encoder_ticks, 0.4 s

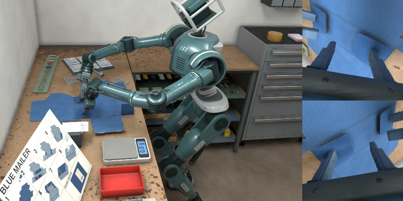R joints 74 25 -77 65 91 -59 37, 630 -62 41, 25 51 -82, -1 85 53, 65. L joints 71 24 -71 65 86 -61 39, 630 57 42, 26 -52 -81, 0 84 -54, 66. Torso joints 318. Base. Camera 691 1509 913, -24 -83 -50, -97 24 6
2893,2328,1177,2782,3083,1381,2470,65,2859,2317,1237,2791,3027,1359,2494,66,318,0,0,2048

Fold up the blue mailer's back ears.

3024,2317,1115,2814,3028,1204,2549,66,2982,2278,1167,2738,2998,1201,2516,66,317,0,0,2048
